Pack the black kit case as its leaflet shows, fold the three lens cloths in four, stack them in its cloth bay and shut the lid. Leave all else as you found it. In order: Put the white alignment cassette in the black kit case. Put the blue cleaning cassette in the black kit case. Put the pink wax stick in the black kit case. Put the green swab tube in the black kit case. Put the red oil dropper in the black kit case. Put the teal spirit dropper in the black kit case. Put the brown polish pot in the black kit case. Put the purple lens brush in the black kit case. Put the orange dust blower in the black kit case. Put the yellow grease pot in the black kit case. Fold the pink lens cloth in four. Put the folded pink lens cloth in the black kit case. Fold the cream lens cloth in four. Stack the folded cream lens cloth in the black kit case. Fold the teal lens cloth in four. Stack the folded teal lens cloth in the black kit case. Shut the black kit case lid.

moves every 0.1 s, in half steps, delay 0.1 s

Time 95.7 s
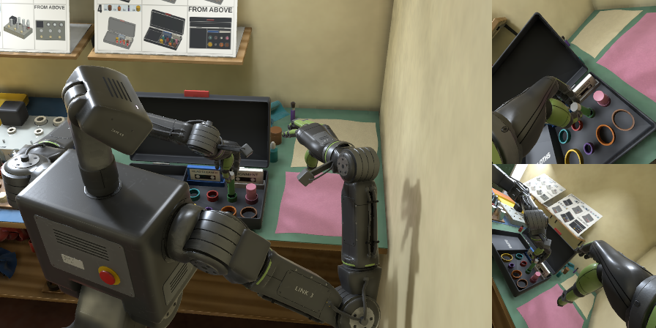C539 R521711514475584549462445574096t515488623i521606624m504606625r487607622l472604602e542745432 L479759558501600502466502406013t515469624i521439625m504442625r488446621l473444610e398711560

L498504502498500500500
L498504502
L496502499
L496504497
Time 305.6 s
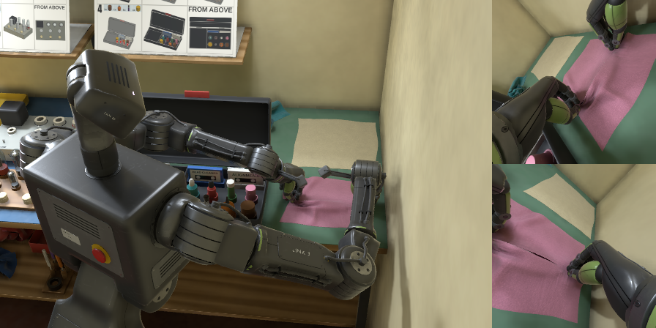C539 R564781547500600501524499597000t515545625i522552626m505548625r487547621l472549609e542736450 L521779555502600502439503421000t516456622i521442625m504444625r487447621l472445609e432723560

Rt502519492i498488495 Lt501489495i499509497
R496496499t502521490i497487494m500495497 Lt501486494i499510496m501504498
R496488499
R496478499t502515494i498489496m500497498r500502501l500502500 Li500511496
R498472500t502505497i500494497m500501499r500504501l500504500
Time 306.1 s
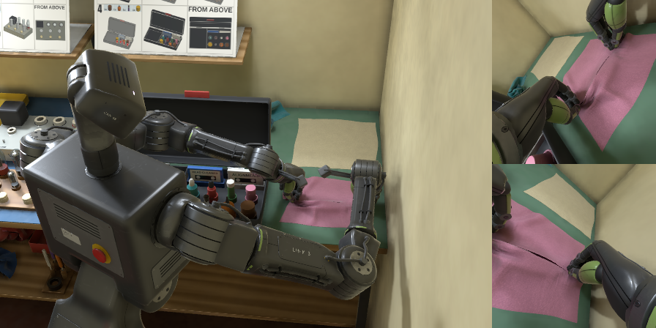C539 R564780547500600500524500597000t514547624i520553626m504548625r487547621l472549609e542735450 L521779555502600502439503421000t516456622i520442625m504444625r487448621l472446609e432723560

R498474498t501490500i501505499m500508500r500508500l500512500 L496496499m500505498
R498474500t500494500i500500499m500505500r500505500l500505500 L496494499
R498476500t500486501i500511501m500513502r501508500l500512500 L498490500
R496476499t500494501i500503500m500505501r500506500l500504500 L498486500
